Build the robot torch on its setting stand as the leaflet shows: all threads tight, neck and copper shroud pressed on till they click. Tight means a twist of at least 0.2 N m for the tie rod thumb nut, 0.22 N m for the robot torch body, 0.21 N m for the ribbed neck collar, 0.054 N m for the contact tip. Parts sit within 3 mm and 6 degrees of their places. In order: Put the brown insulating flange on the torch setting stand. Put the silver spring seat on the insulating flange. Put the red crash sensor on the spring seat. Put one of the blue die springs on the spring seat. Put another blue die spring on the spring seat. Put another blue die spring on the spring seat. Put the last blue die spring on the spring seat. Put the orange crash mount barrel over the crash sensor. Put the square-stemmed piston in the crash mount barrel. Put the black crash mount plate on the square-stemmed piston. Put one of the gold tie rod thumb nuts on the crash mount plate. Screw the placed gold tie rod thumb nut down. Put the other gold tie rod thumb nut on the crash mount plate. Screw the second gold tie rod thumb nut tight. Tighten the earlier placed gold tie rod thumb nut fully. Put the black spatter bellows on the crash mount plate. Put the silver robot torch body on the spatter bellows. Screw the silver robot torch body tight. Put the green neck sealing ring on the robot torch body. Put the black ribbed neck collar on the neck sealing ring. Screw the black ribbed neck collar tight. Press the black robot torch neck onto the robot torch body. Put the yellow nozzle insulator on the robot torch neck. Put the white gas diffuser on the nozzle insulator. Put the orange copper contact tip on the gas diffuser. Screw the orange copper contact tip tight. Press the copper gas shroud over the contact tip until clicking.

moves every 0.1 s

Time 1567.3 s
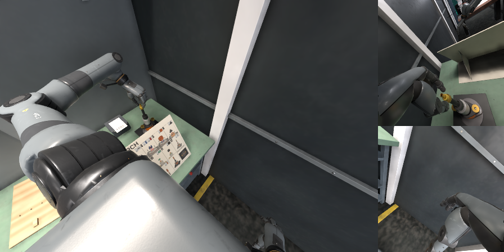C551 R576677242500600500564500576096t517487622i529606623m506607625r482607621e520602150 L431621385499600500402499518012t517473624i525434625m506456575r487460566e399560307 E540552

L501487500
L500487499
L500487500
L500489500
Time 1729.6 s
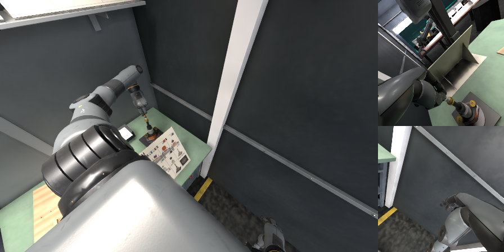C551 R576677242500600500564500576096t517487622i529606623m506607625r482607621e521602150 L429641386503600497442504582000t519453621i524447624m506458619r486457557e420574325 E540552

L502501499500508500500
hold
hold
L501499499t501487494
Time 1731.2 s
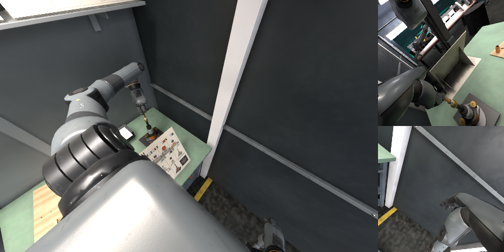C551 R576678242500600500564500576096t517487622i529606623m506607625r482607621e520602150 L429637386502600496449504586000t518452621i524444625m506457620r486457558e418569327 E540552

L500498499500499500500t499506500i500500499m500487504r500501505
L499499499500494500500t498517502i501492500m500484504r500500506
L499500499500488500500t498520502i501491500m500480505r500501506
L500500499500483500500m500485504r500501505
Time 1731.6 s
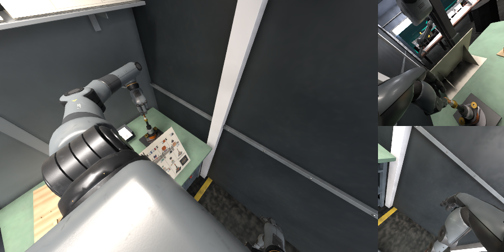C551 R576678242500600500564500576096t517487622i529606623m506607625r482607621e520602150 L429637386503600497438504579014t516468623i525436625m506439624r487459564e416568325 E540552

L500500499500479500500i500497500
L500500499500477500500
L500500499500477500500t501500501
L500501499500477499500
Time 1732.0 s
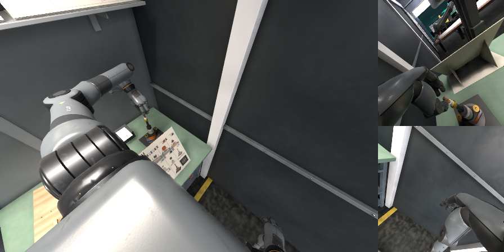C551 R576678242500600500564500576096t517487622i529606623m506607625r482607621e521602150 L429637385503600497415504553021t516472623i525434625m506435625r487459567e410566320 E540552

L500501500500477499500i500501500e485489487
L500500500500478500500t500499500
L501500499501480500500
L501501499501484500500
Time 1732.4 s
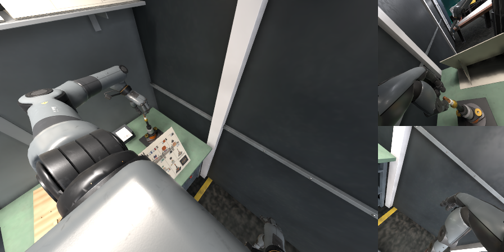C551 R576678242500600500564500576096t517487622i529606623m506607625r482607621e521602150 L430638385504600499403504524020t517471624i525435625m506435625r487459567e404561314 E540552

L500500500500488500500
L500500500500493499500
L500500500
hold
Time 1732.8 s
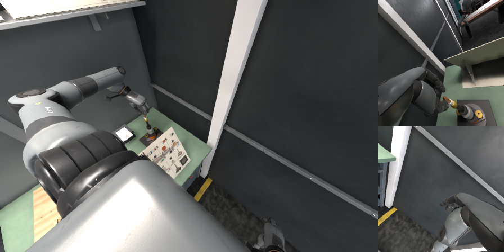C551 R576678242500600500564500576096t517487622i529606623m506607625r482607621e521602150 L430638385504600499401504515020t517471624i525435625m506435625r487459567e401559311 E540552

hold
L500505499
L501510498
L501511499
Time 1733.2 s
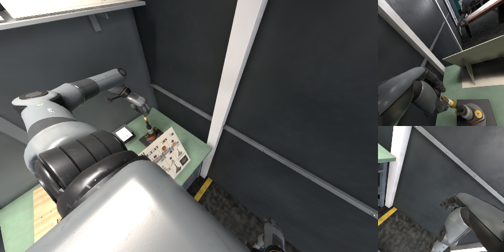C551 R576678242500600500564500576096t517487622i529606623m506607625r482607621e520602150 L430640385504600499401505515020t517471624i525435625m506435625r487459567e402561311 E540552

L500509499
L500507499
L500504500
L500502500
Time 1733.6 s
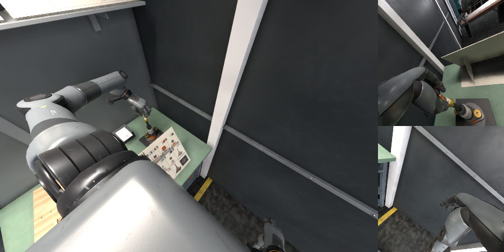C551 R576678242500600500564500576096t517487622i529606623m506607625r482607621e520602150 L430643385505600499401505515019t517471624i525435625m506435625r487459567e402563311 E540552

hold
hold
Lt500497500i500504500m500504500
Lt500495500i499506500m500506500
Li499506500m500506500
